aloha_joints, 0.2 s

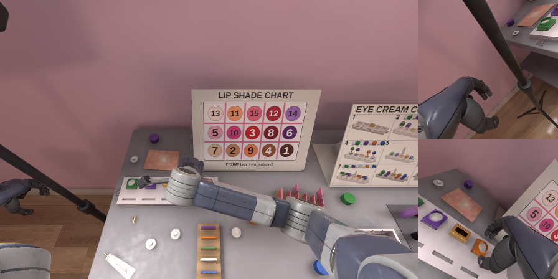R joints -2 32 -72 96 -5 -95 72, 395 75 59, 0 0 -100, 100 1 0, 45, tips 15 16 124, 23 77 126, 6 77 126, -10 40 63, -22 40 56. L joints -67 -50 102 77 80 -68 -58, 324 559 43, 0 0 -100, -98 20 0, 45, tips 15 -17 124, 24 -77 126, 6 -77 125, -10 -41 66, -21 -39 59. Torso joints 610. Base. Head 0 53. Camera 107 3 663, 61 0 -80, 0 -100 0
[-1.177, -0.881, 1.775, 1.343, 1.392, -1.192, -1.005, 0.47, 0.015, -0.017, 0.124, 0.024, -0.077, 0.126, 0.006, -0.077, 0.125, -0.010, -0.041, 0.066, -0.021, -0.039, 0.059, -0.028, 0.563, -1.250, 1.675, -0.087, -1.659, 1.260, 0.47, 0.015, 0.016, 0.124, 0.023, 0.077, 0.126, 0.006, 0.077, 0.126, -0.010, 0.040, 0.063, -0.022, 0.040, 0.056, 0.610, 0.000, 0.000, 0.000, 0.002, 0.920]

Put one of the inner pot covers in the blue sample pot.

[-1.177, -0.880, 1.774, 1.342, 1.391, -1.192, -1.006, 0.48, 0.015, -0.017, 0.124, 0.024, -0.077, 0.126, 0.006, -0.076, 0.125, -0.010, -0.041, 0.066, -0.021, -0.039, 0.059, -0.035, 0.572, -1.240, 1.682, -0.078, -1.672, 1.256, 0.47, 0.015, 0.016, 0.124, 0.023, 0.077, 0.126, 0.006, 0.077, 0.126, -0.010, 0.041, 0.065, -0.021, 0.040, 0.057, 0.610, 0.000, 0.000, 0.000, 0.001, 0.919]
